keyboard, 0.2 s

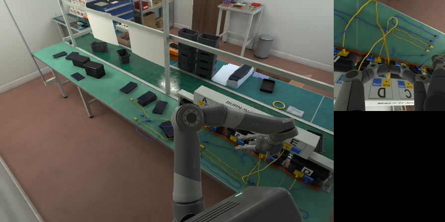R 452 875 635, 3 95 30, -91 -10 40, 0, tips 0 -14 158, 30 113 166, 0 8 160, -30 115 165. Base. Camera 1868, -2 68 74, 100 3 0

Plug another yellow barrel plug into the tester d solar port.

> f27 w44 e6 j1 ring 0 2 -2
